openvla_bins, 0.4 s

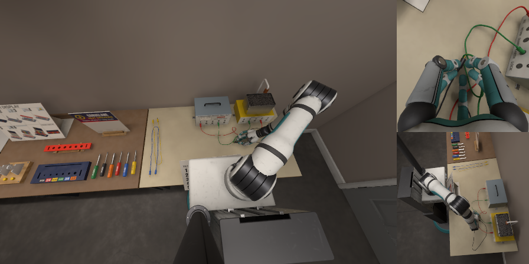R 324 66 1031, -64 34 69, 25 -75 61, 25, tips 0 -20 146, 20 -6 147, 12 16 146, -12 16 147, -19 -7 147. Base. Camera 1792, 0 -45 -89

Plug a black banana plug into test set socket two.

117 136 140 128 126 126 40 128 128 128 128 128 128 128 128 128 128 128 128 128 128 128 128 128 128
